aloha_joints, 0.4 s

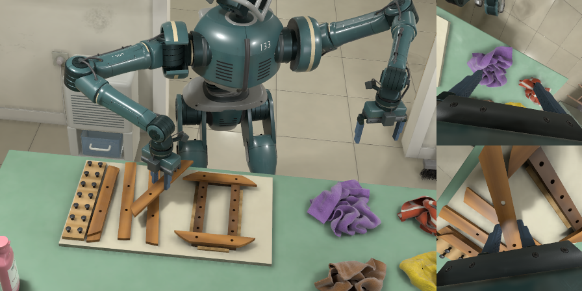R joints 103 66 -111 117 -89 79 -86, 393 -292 861, 0 1 -100, 69 72 0, 34. L joints -30 129 32 100 122 -81 28, 438 338 1018, 0 0 -100, 0 100 0, 110. Torso joints 323. Base. Camera 1766 -457 2218, -73 18 -66, 18 98 6
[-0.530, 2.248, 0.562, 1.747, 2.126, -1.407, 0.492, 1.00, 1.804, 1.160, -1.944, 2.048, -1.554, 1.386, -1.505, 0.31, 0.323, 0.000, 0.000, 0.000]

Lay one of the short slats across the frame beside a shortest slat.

[-0.528, 2.248, 0.563, 1.747, 2.127, -1.409, 0.492, 1.00, 1.803, 1.021, -1.940, 2.078, -1.550, 1.358, -1.043, 0.20, 0.322, 0.000, 0.000, 0.000]
